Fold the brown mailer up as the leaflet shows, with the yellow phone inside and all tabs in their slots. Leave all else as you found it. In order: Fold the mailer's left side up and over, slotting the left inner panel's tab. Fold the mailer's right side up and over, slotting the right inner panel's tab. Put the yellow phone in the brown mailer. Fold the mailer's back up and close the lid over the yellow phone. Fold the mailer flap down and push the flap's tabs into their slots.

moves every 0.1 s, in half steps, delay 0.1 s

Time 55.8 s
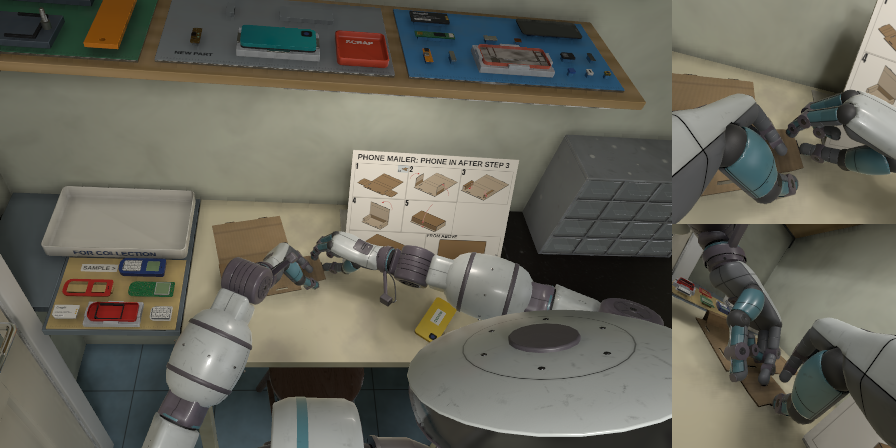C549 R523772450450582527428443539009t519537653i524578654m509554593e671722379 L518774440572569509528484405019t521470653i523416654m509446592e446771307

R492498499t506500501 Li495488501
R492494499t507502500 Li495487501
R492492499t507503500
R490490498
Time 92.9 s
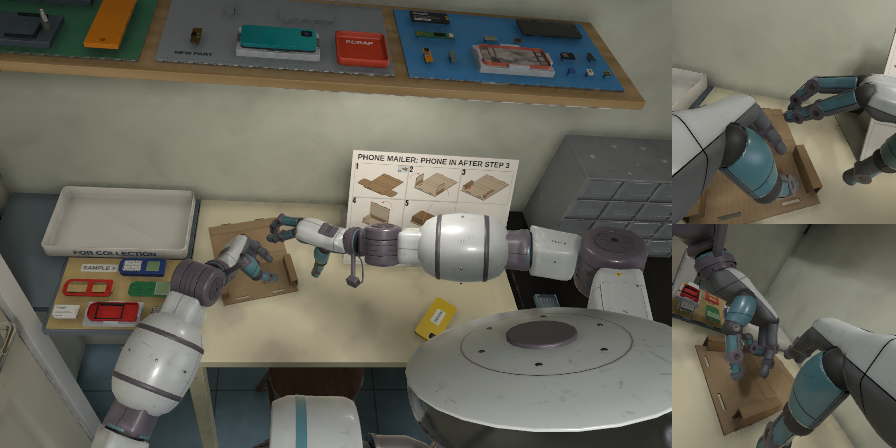C549 R505759445461590521421456542119t522486652i529624655m506630655e655691399 L492766438568571518528498404021t521471653i522414655m509446593e429760297

R571480478494502489500t500514501i500494499m500491500 L485476494i501506500
R575492473494502489500t500512500i500492499m500490500 L478482489t500495500i500506500
R579496473494504489500t499510500i500491499m500489500e552440482 L468484488t500496500
R584498473492504488500t499510500i500491500m500489500e554436478 L462486487t500496499i501505499
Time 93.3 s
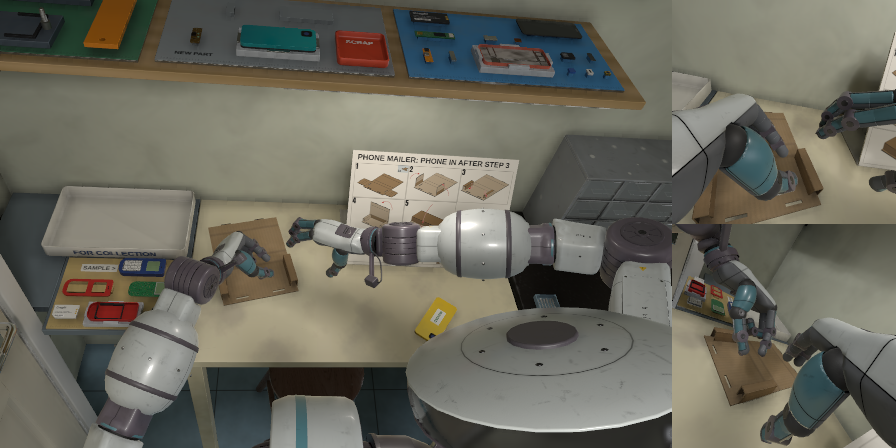C549 R519757441468593518419463545096t522502653i530617655m506620654e664681396 L489762437568571518528498404011t522465653i523421655m509446593e426757296

R590500473492502488500t500510500i500490500m500489500e556436472 L456490485t501490497i502510497m500500497
R595502471492502488500t500511500i500490500m500490500e558438467 L453494484t500499500i500499500m500500501
R600504468492502488500t500510500i500490500m500490500e558440462 L453498484m500500501
R601504466492502488500t500509500i500490500m500490500e556438460 L453500482
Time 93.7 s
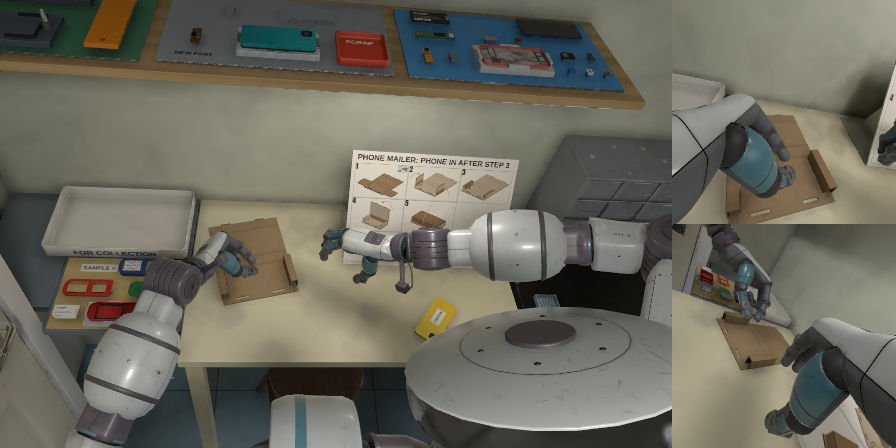C549 R537757435475596514417471549071t521515653i530605655m506606654e676670390 L480760434568571519528498404000t522458652i525428654m509446591e421753291

R603506467492502488500t500501500i500495500m500490500e553442456 L455504484
R601508466492502488500t500501500i500495500m500495500e550442455 L459510484t500502500i500498500
R600508468492502488500i500498500m500499500e545438455 L464510488t500502500
R599510468492504488500t501513498i500491499m500497499e547456452 L470514488
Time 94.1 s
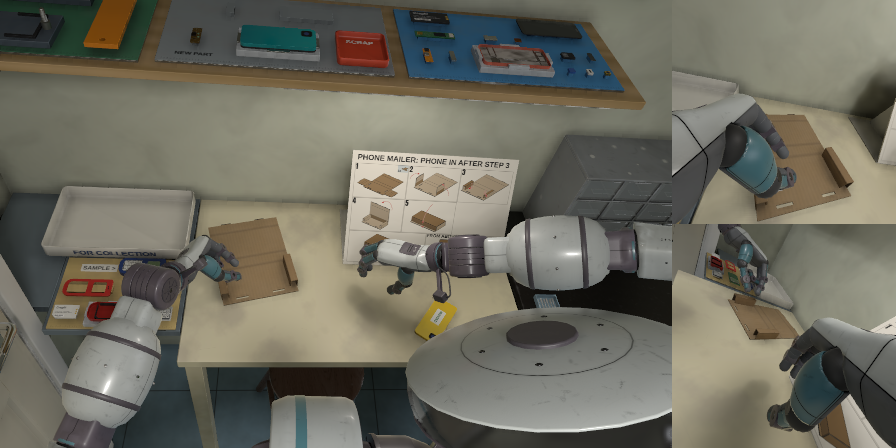C549 R559758427483598510417480551054t521521654i530596655m506594655e689660380 L471761431568570519528498404007t522461653i524422655m509446593e417749285

R591512469492504488500t500501500i500498500m500498500e553482448 L478518491500498500500
R586510473492502486500t500505500i500496500m500497500e553502446 L484516496
R581518474491502486500t500496500i500503500m500500501e551520447 L493516497
R576518476492502488500t500497500i500502500e550528444
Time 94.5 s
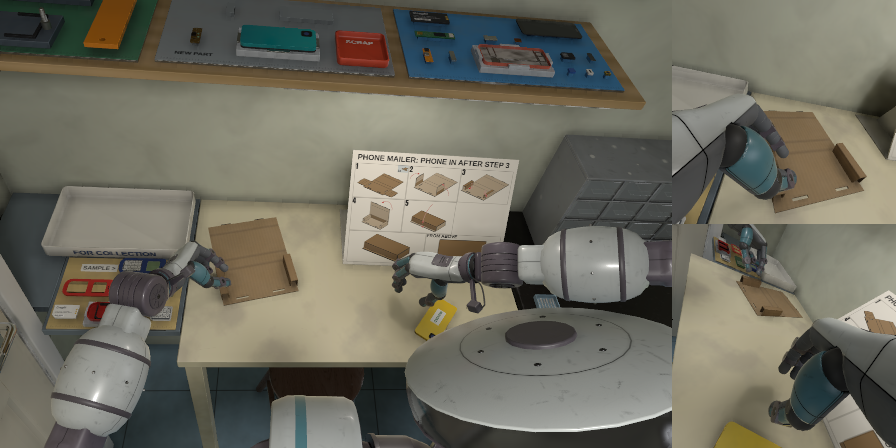C549 R578760420491599506416489554045t521526653i530591654m506592654e701656369 L465764429568571519529498404009t522463653i524421655m509446593e417749281

R567526477492502488500m500501500e543536450
R557532481494502489500e529532464
R534520490497502492500
hold
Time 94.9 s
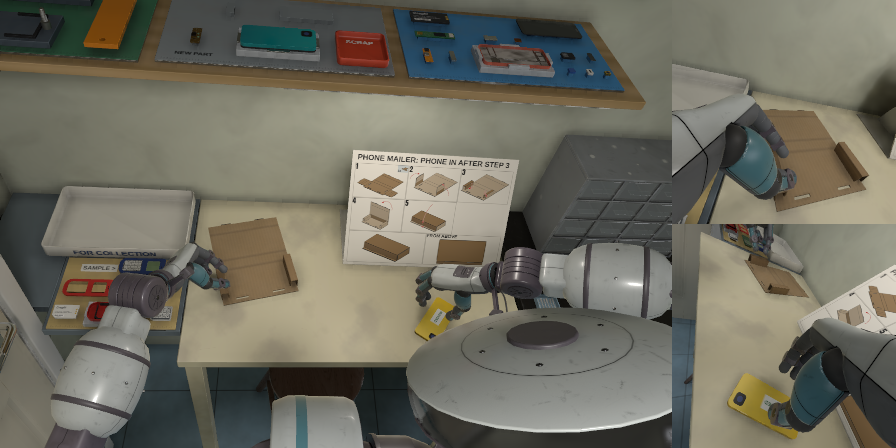C549 R593765415499600501417498555049t521523653i530592654m506593655e710663358 L465765429568571519529498404009t522463653i524421655m509446593e417749281

hold
hold
R494518498
R491536496500502500500
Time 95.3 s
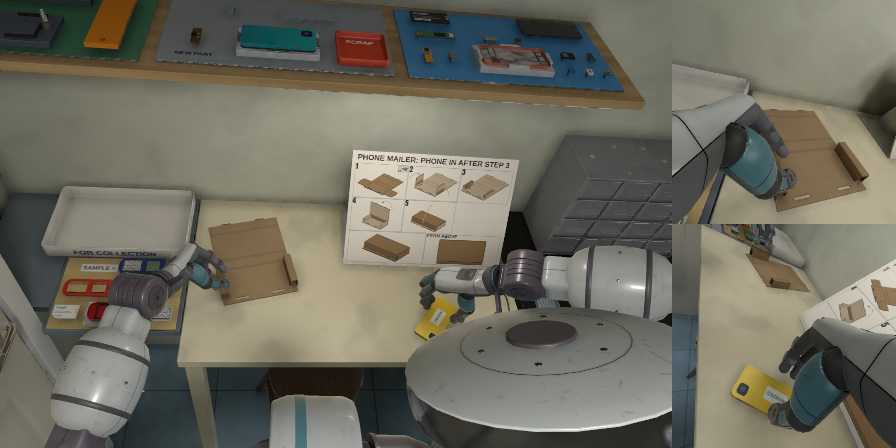C549 R595766415500600500417500556049t521523653i530592654m506593655e710663357 L465765429568571519529498404009t522463653i524421655m509446593e417749281

R493540497
R497530501
R500522500
R501518498
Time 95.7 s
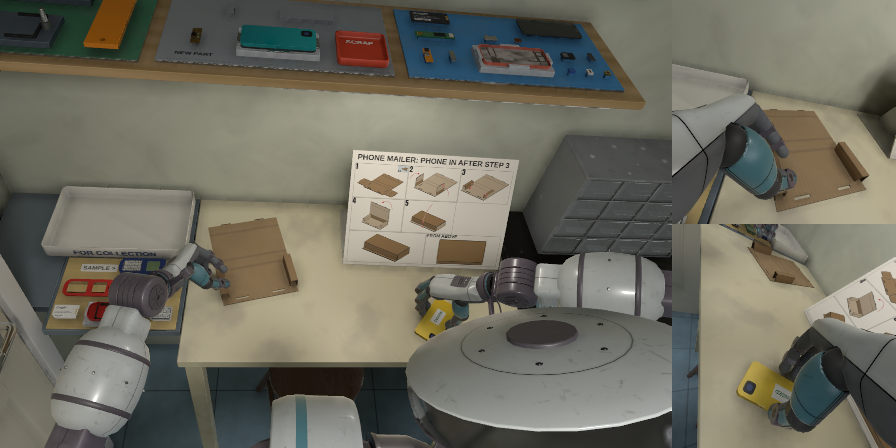C549 R593773415500600500418500557049t521523653i530592654m506593655e709668360 L465765429568571519529498404009t522463653i524421655m509446593e417749281

R500510500
hold
hold
hold
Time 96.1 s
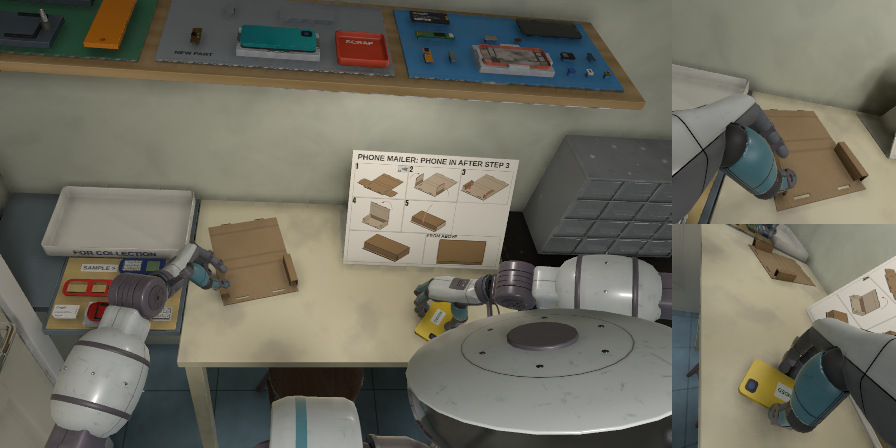C549 R593775415500600500418500557049t521523653i530593654m506593655e709669360 L465765428568571519529498404009t522463653i524421655m509446593e417749281

Rm499500500
hold
L501500503
Rt501500501 L503498503
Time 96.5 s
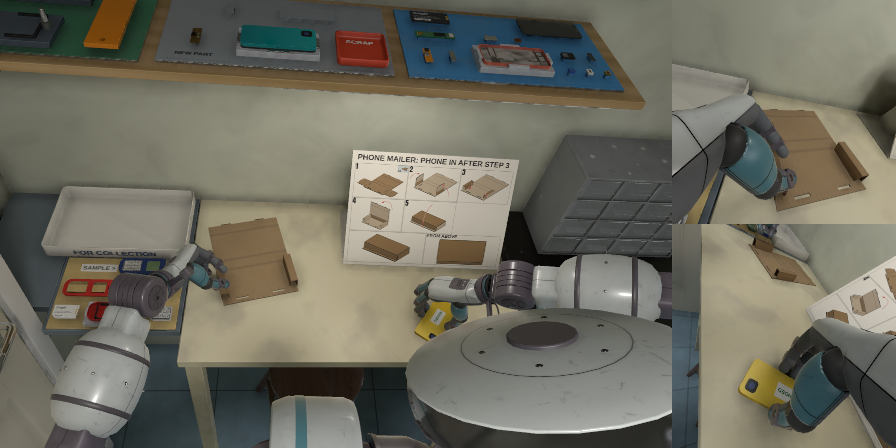C549 R593775415501600500418500557050t521523653i530593654m505593655e709669360 L465765428568571519529498404009t522463653i524421655m509446593e417749281

hold
hold
Rt501501501m501500500
hold
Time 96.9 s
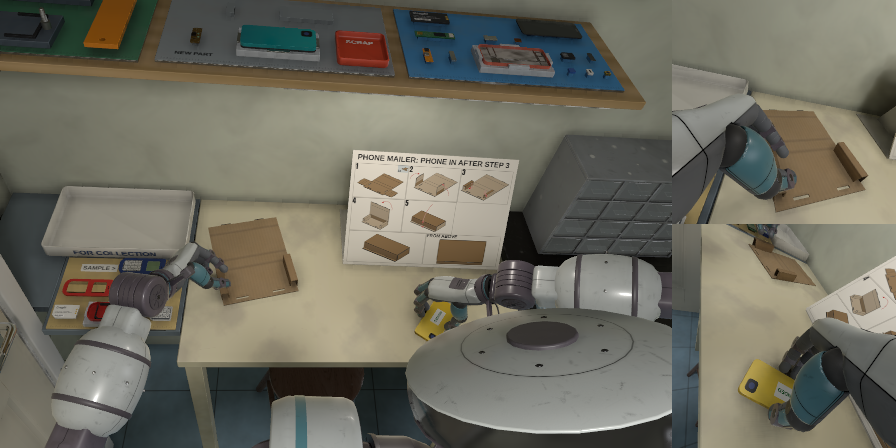C549 R593774415501600500418501557050t521523653i530593654m505593655e709669360 L465765429568571519529498404009t522463653i524421655m509446593e417749282

R502510501t502501500
R502514501
Rt501505500
Rt500504500i500498500m500499500
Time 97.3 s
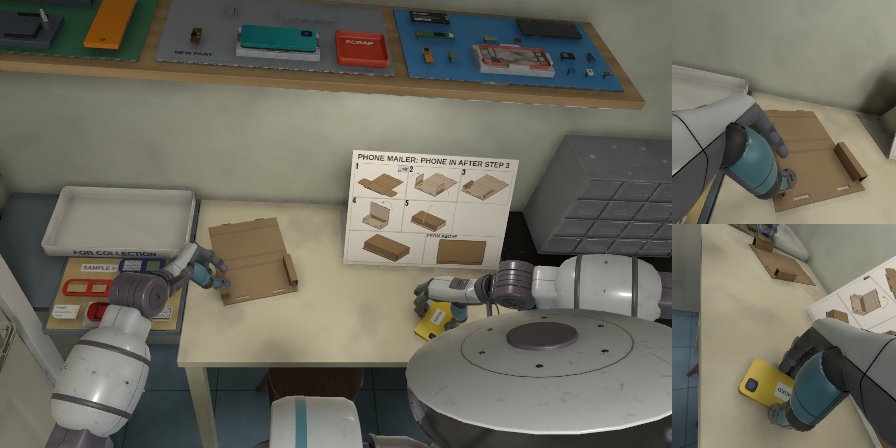C549 R593775415501600500418501557050t521523653i530593654m506593655e709669360 L465764429568571519529498404009t522463653i524421655m509446593e417749282

Rt501507499i500496499m500498499 L499502502
R500514500
Rt501506499i500497500
hold
R502508501
R502502501
R502496501
R500490500
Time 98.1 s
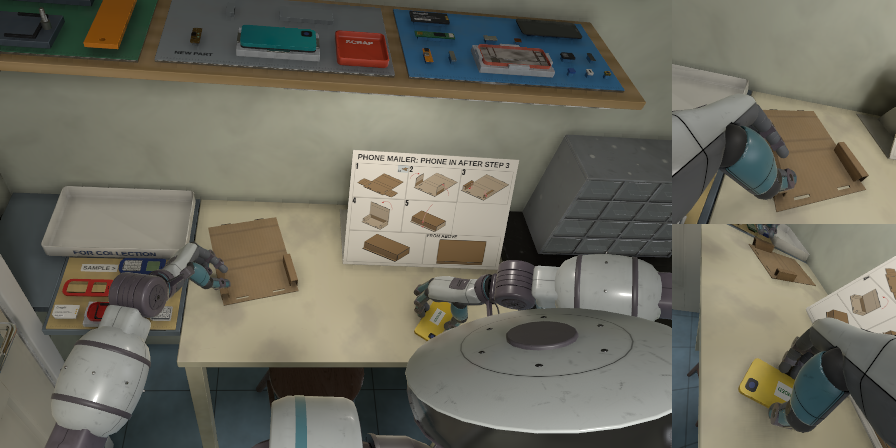C549 R593774415501600500418501557048t521524653i530593655m506593654e709669360 L465765429568571519529498404009t522463653i524421655m509446593e417749282

R500482500i500497499m500498500
R500476500t500504500i500497500m500498501e501478498
R500470500t500504500i500497500m500498501e504476495
R500464500t499499501i500499501e502478494
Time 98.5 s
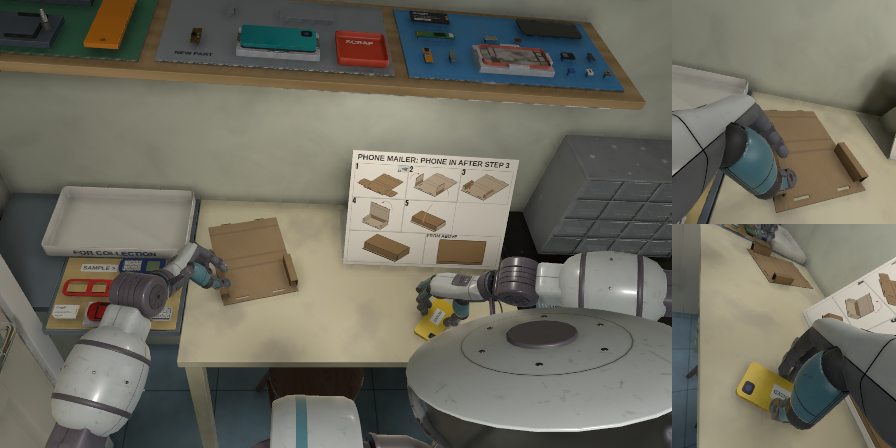C549 R593770415500600501418500557038t522531652i530588654m506590654e709667359 L465765429568571519529498404009t522463653i524421655m509446593e417749282

R500468500t499501501i500497500m500496500
Rt500502501i500495500m500495500
Rt500504500i500495500m500495500
R500502500t500505500i500495500m500495500
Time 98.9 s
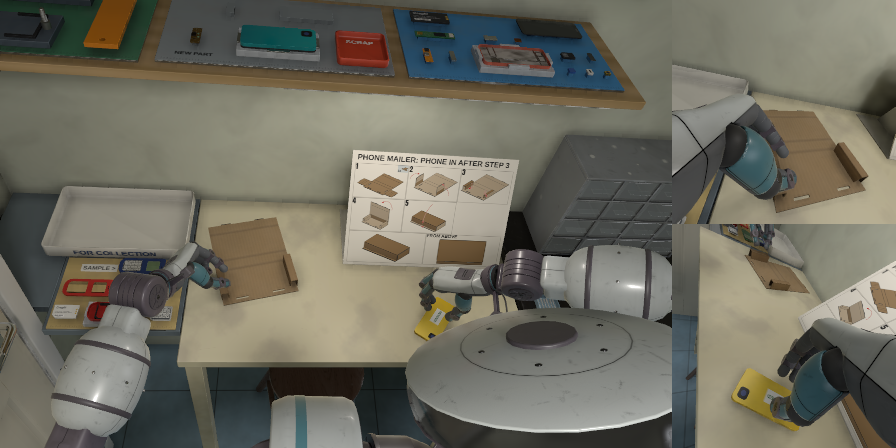C549 R593765415500600500418500557032t521532654i530584655m506586655e710663358 L465765429568571519529498404009t522463653i524421655m509446593e417749282

Rt500505500i500495500m500495500
R500500500t500504500i500495500m500495500
Rt500505500i500495500m500495500
Rt500505500i500495500m500495500
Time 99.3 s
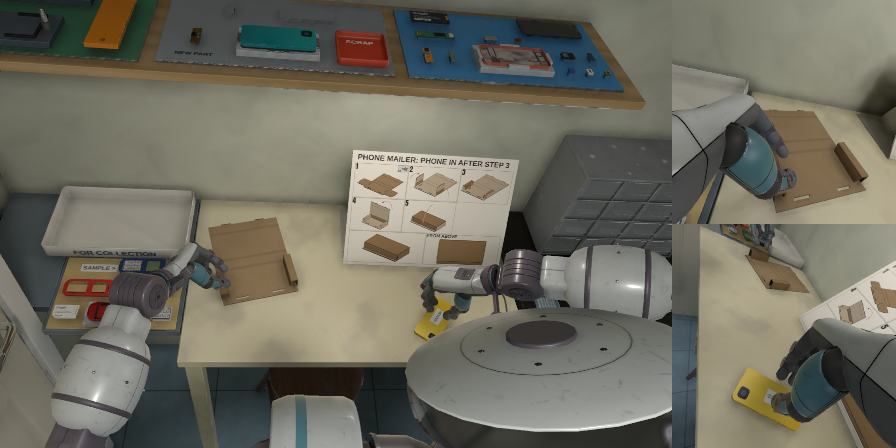C549 R593765415500600500418500557021t522538653i530578655m506579655e710663358 L465765429568571519529498404009t522463653i524421655m509446593e417749282

Rt500505500i500495500m500495500
Rt500505500i500495500m500495500
Rt500505500i500495500m500495500
Rt500505500i500494500m500495500
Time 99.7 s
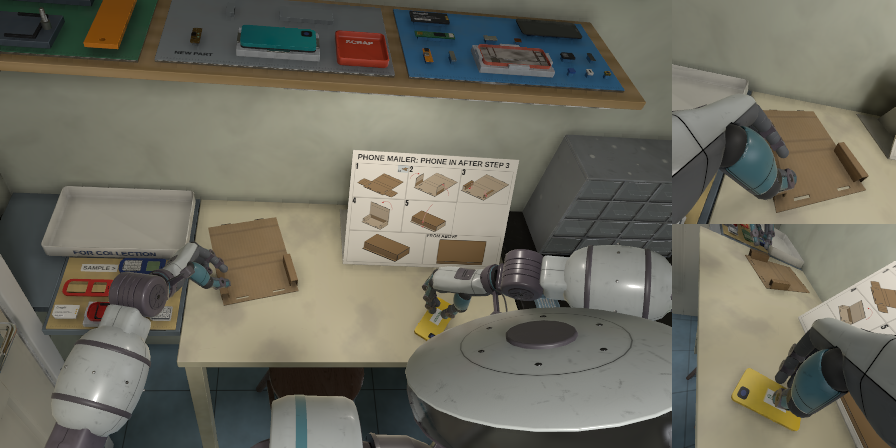C549 R593765415500600500418500557008t522544654i530572655m506573655e710663358 L465765429568571519529498404009t522463653i524421655m509446593e417749282

Rt500505500i500494500m500495500
R499504504t500495500i500505500m500504500 L500500500
R496512509500498500500t500490500i500511500m499509500
R495520509500496500500t500487500i500514500m500512500
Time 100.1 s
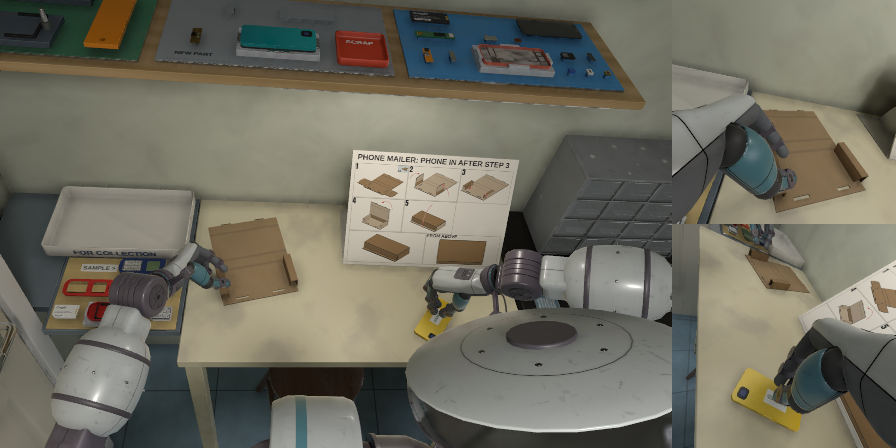C549 R593766415500600500418500557005t522545654i530570655m506572655e710663358 L465765429568571519529498404009t522463653i524421655m509446593e417749282

R497526503t500488500i500512500m500511500
R500528500t500489500i500511500m500511500
R502526501t500489500i500511500m500511500
R500524500m500507500
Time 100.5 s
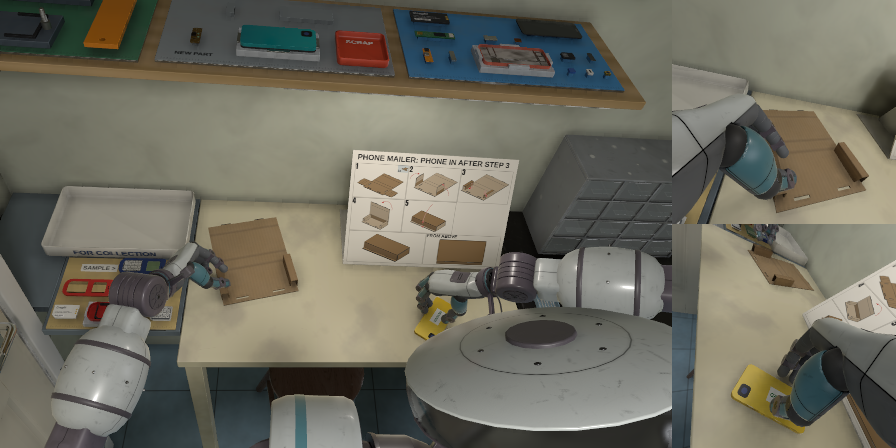C549 R593771416500600500417500555036t522530654i530586655m506587655e708666361 L465765429568571519529498404009t522463653i524421655m509446593e417749282

R500522500
R500516500
R500512500
hold
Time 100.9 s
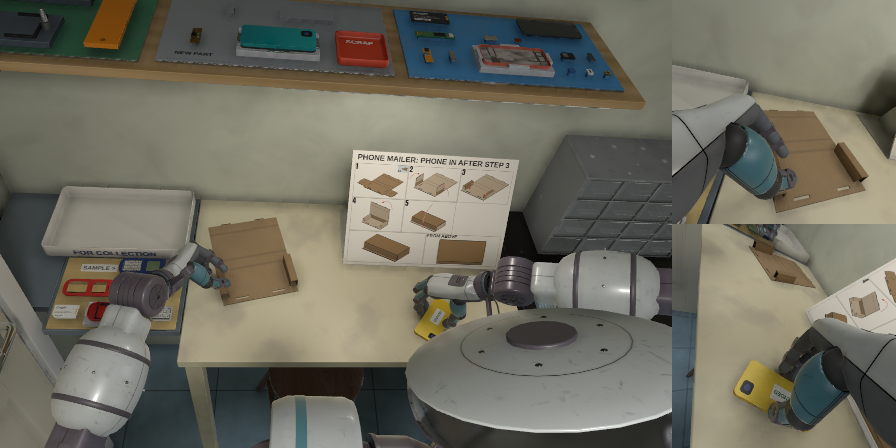C549 R592774416500600500417500555047t521525653i530592655m506592655e708668361 L465764429568571519529498404009t522463653i524421655m509446593e417749282

R502512501
R502512501
R503512499499500502500t500499500
hold
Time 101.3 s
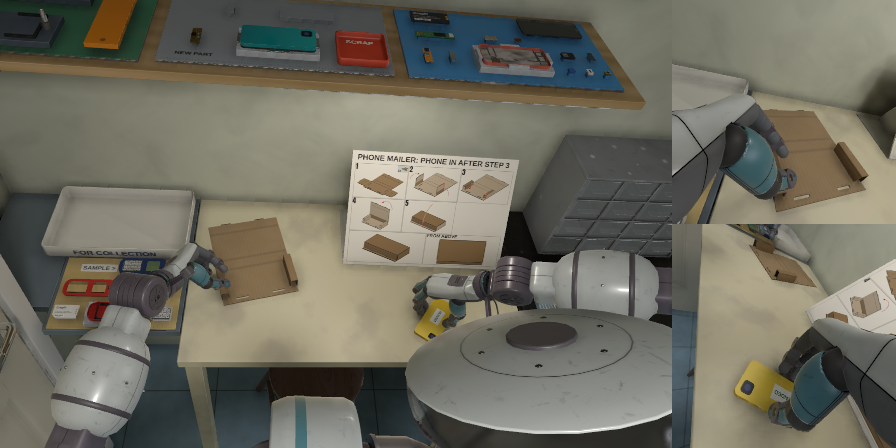C549 R592774416501600500417501555047t521524653i530592655m506592655e707668362 L465765429568571519529498404009t522463653i524421655m509446593e417749282

R502512501
Rt501499500
Ri500495500m500496500
Ri500494500m500495500
Ri500494500m500495500
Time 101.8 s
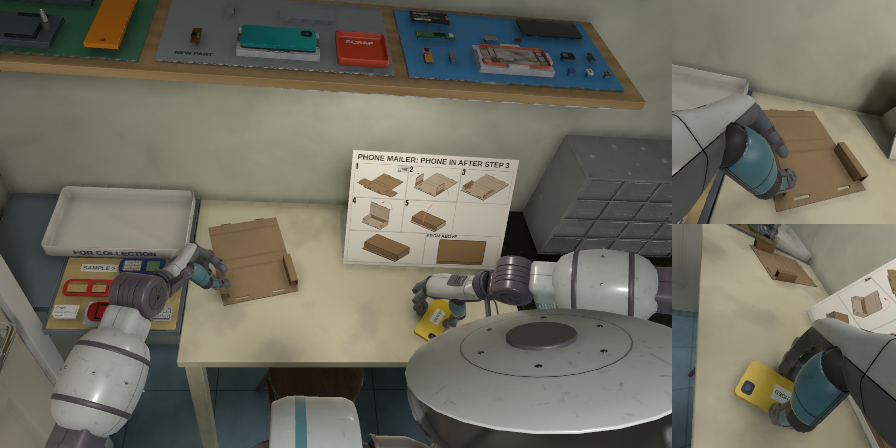C549 R592774416501600499417501555046t521524653i530591655m506591655e707668362 L465765429568571519529498404009t522463653i524421655m509446593e417749282

Rt501499501i500494500m500495500
Ri500499500m500498500
Rt501504500i500496499m500499499
Rt501506500
Rt501507499i500495499m500498499
hold
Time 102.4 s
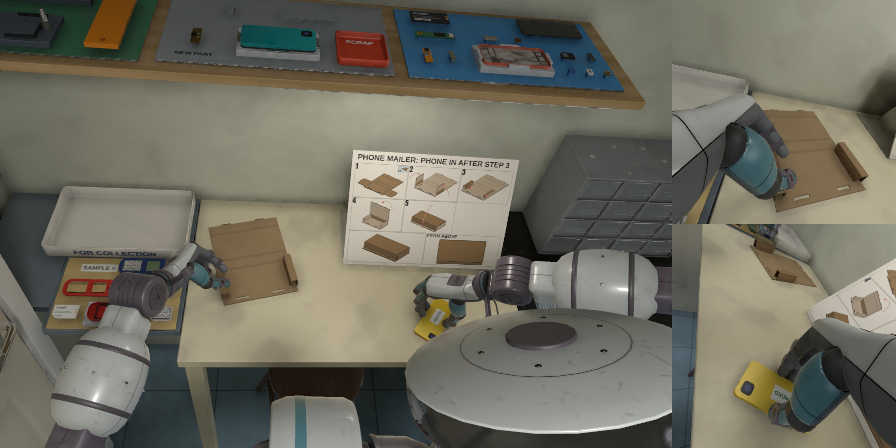C549 R592774416501600500417501555041t521524653i530585655m506586654e707668362 L465765429568571519529498404009t522463653i524421655m509446593e417749282

Ri500495499m500497500
Rt501508500i500495499
Rt501509499i500494498
hold
R503508499t501508499i500498500m500498499
R503500499t501503500i500504501m500502500
R505494498t501499500i500510501m500506500
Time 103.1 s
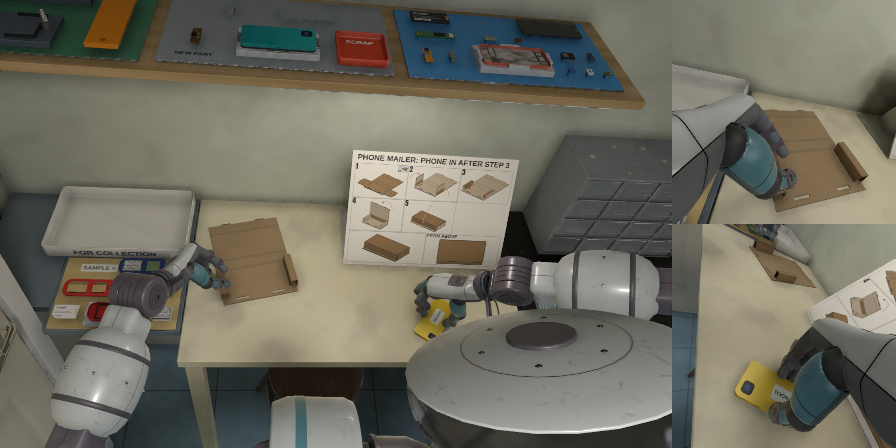C549 R592774416500600500417500555038t521525653i530581654m506586654e707668362 L465765429568571519529498404009t522463653i524421655m509446593e417749282

R506494496t500497500i500512500m500508500e505490493
R507494494t500496500i500508500
R503498497
R501506498
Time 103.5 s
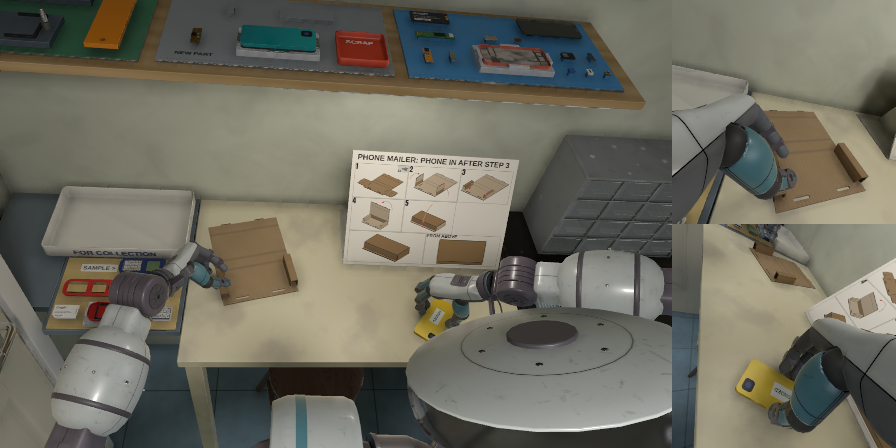C549 R594773415500600500417500555050t521523653i530593654m506593654e708666360 L465764429568571519529498404009t522463653i524421655m509446593e417749282

R500512500
R500514500
R500512500
R500510500
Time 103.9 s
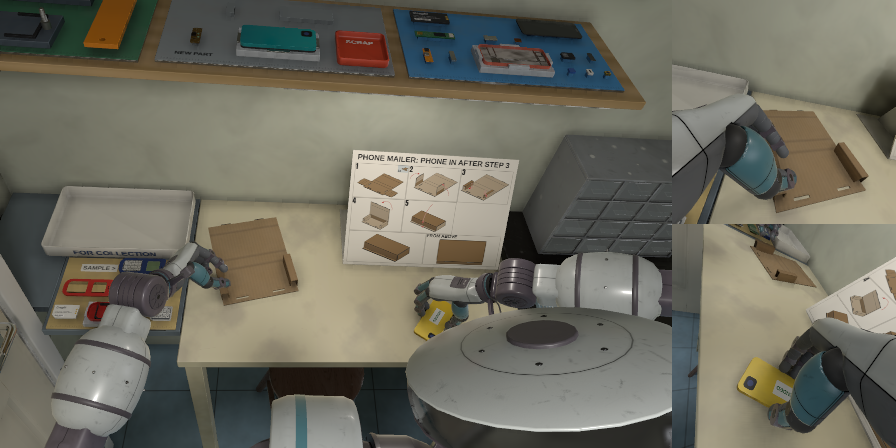C549 R593775415500600500417500555051t521522653i530594654m506594654e708668360 L465765429568571519529498404009t522463653i524421655m509446593e417749282

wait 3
Rt501506500i500497500m500499500
Rt501507500i500496500m500498500
hold
hold
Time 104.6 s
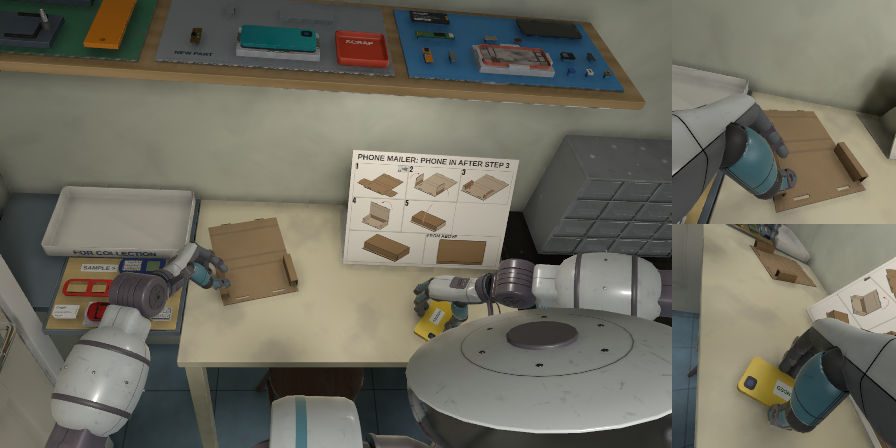C549 R593775415500600500417500555052t521522653i530594655m506594655e708668361 L465765429568571519529498404009t522463653i524421655m509446593e417749282

R503504499
R503502499
R501500498
R500500500
R500500500
R500500500t500506499i500495499m500497499
Rm500497499
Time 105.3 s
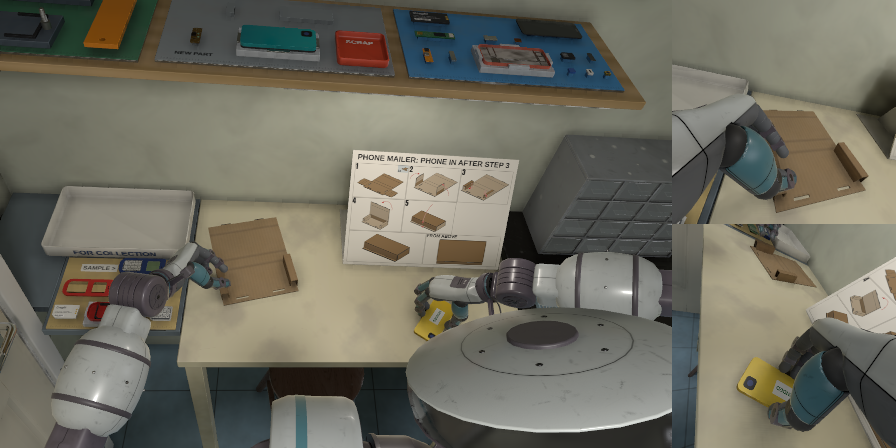C549 R594774415500600500417500555049t522524653i530593655m506594655e708668360 L465765429568571519529498404009t522463653i524421655m509446593e417749282

Rt500505499
Rt500504500m500498500
Rt500505500i500497500
Rt500506499i500497500m500498500
R500506500t501507499i500496500m500497500
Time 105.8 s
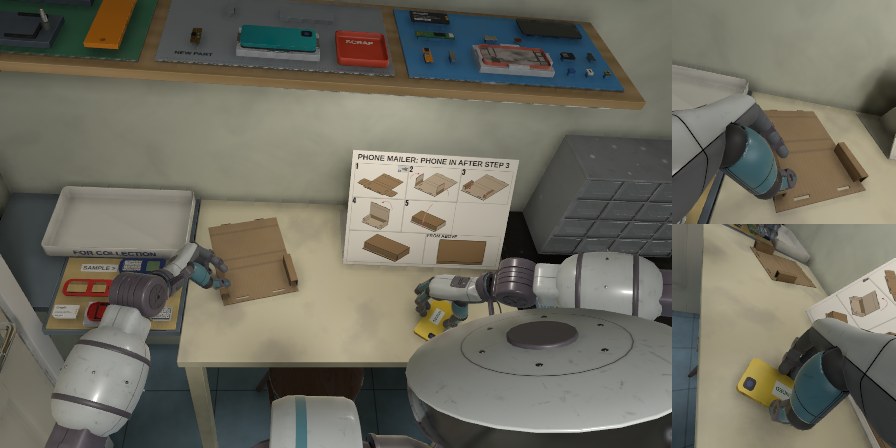C549 R593774415500600500417500555041t521529653i530589654m506591654e708667360 L465765429568571519529498404009t522463653i524421655m509446593e417749282

R500510500t501507499i500495500m500496500
R503512499i500495499
R503514499t501509498i500495499m500496499
Rt501510498i500495499
Rt501511498m500495499
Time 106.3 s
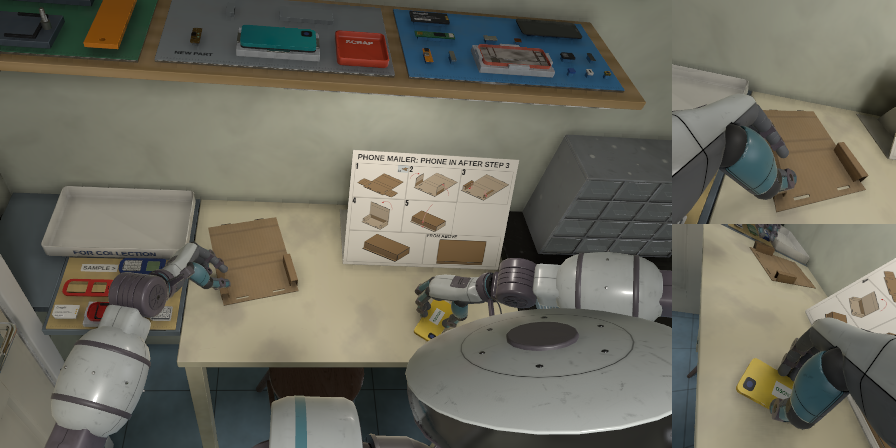C549 R593774415500600500417499555038t521530653i530586654m506590654e709668360 L465765429568571519529498404009t522463653i524421655m509446593e417749282

hold
hold
R503510499
R503508499
R503506499
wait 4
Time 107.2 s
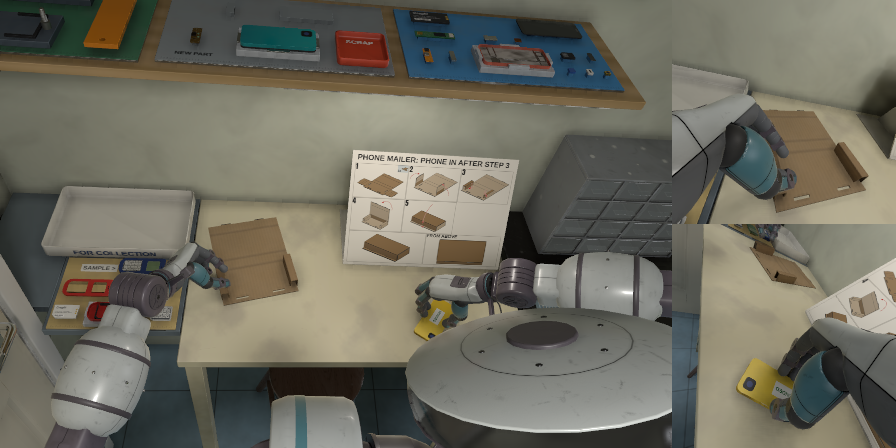C549 R593774415500600500417500555038t521530653i530586654m506590654e709668360 L465765429568571519529498404009t522463653i524421655m509446593e417749282

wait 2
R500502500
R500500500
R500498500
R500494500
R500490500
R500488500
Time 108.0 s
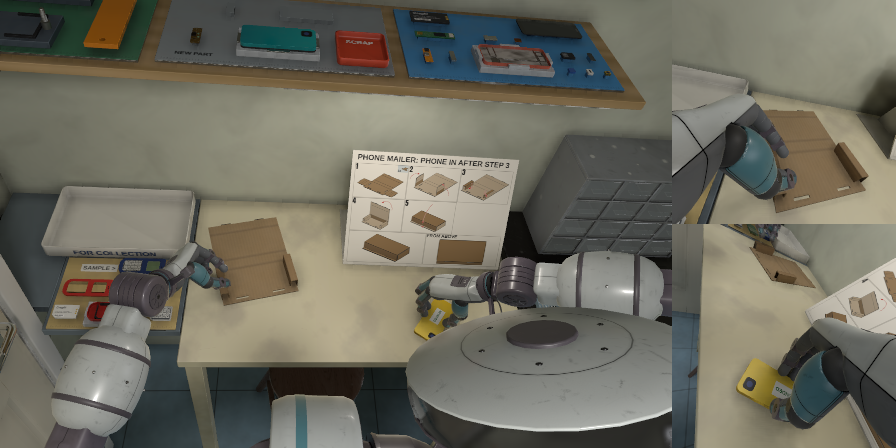C549 R593773415500600500417500555038t521530653i530586654m506590655e709667360 L465765429568571519529498404009t522463653i524421655m509446593e417749282

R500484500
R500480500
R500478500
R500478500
